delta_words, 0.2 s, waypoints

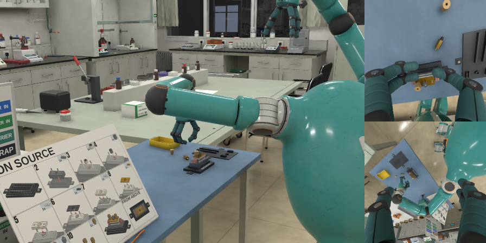R 342 60 1516, -23 97 -12, 48 1 -88, 126, tips 0 -75 146, 12 74 147, -12 74 147. L 11 481 1574, 0 100 0, 71 0 71, 23, tips 0 21 130, 12 -20 130, -12 -19 130. Base. Camera 567, 0 24 97, 100 1 0

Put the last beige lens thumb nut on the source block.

R right 0m500500500 L left 7 down 1 away 13 ccw 16 open 1t500500500i500500500m500500500 B500500500
